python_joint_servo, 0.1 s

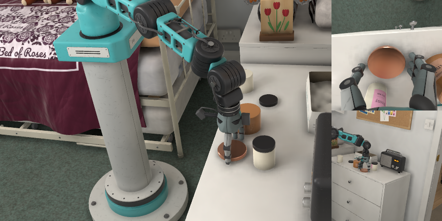R joints 36 88 26 1 66 -126, 574 -398 19, 0 -1 -100, 0 100 -1, 92, tips 0 -54 122, 19 52 124, 0 53 123, -19 52 123. Camera 802 -1330 825, -33 76 -56, 94 31 -14
arm.servo_j([0.620, 1.533, 0.450, 0.011, 1.153, -2.204])
arm.gripper.move(0.092)
arm.move_thumb(0.000, -0.054, 0.122)
arm.move_index(0.019, 0.052, 0.124)
arm.move_middle(0.000, 0.053, 0.123)
arm.move_ring(-0.019, 0.052, 0.123)

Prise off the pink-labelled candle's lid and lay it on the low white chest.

arm.servo_j([0.620, 1.532, 0.452, 0.011, 1.152, -2.204])
arm.gripper.move(0.091)
arm.move_middle(0.000, 0.052, 0.123)
